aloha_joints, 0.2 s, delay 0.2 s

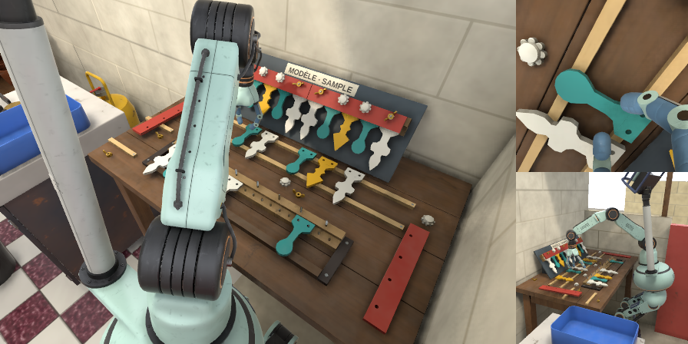R joints -31 39 76 -3 61 32, 468 307 61, -10 0 -100, 100 0 -10, 85, tips 0 -95 140, 24 14 147, -25 14 147. Torso joints 184. Base. Camera -157 -234 676, 55 43 -71, 60 -80 -2
[-0.541, 0.677, 1.319, -0.049, 1.069, 0.567, 0.60, 0.000, -0.095, 0.140, 0.024, 0.014, 0.147, -0.025, 0.014, 0.147, 0.184, 0.000, 0.000, 0.000]

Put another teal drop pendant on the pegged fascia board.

[-0.539, 0.678, 1.364, -0.066, 1.012, 0.576, 0.60, 0.000, -0.095, 0.140, 0.025, 0.014, 0.147, -0.025, 0.014, 0.147, 0.184, 0.000, 0.000, 0.000]
